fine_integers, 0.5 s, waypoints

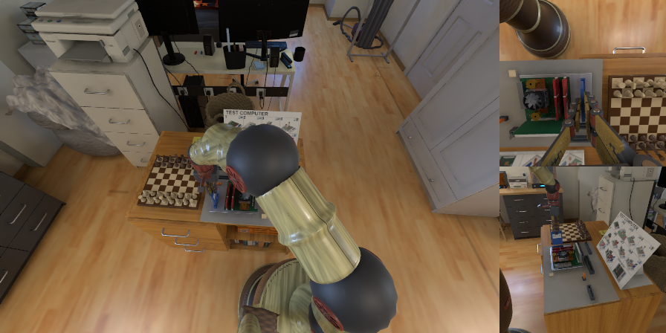R 407 450 158, 0 -1 -100, -14 99 -1, 6. Camera 45 212 964, 54 10 -84, 18 -98 0
40655,45014,15784,2160,-31298,106,598

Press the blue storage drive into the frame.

40622,45120,14731,2129,-31315,48,0
